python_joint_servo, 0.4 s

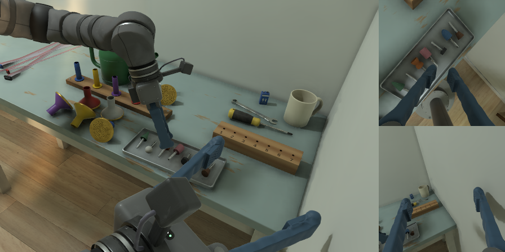R joints 15 76 -28 137 6 -39 -91, 555 -266 1096, 94 33 -11, 33 -94 -4, 124. L joints 58 32 -64 102 -149 100 17, 557 67 882, 21 -27 -94, -26 -94 21, 23. Camera 380 -441 1359, 33 71 -63, 93 -37 7
right.servo_j([0.256, 1.323, -0.480, 2.392, 0.103, -0.675, -1.586])
right.gripper.move(0.124)
left.servo_j([1.020, 0.551, -1.118, 1.786, -2.599, 1.748, 0.298])
left.gripper.move(0.023)

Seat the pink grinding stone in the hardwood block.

right.servo_j([0.255, 1.324, -0.479, 2.391, 0.101, -0.671, -1.586])
left.servo_j([1.136, 0.398, -1.130, 1.368, -2.474, 1.980, 0.387])
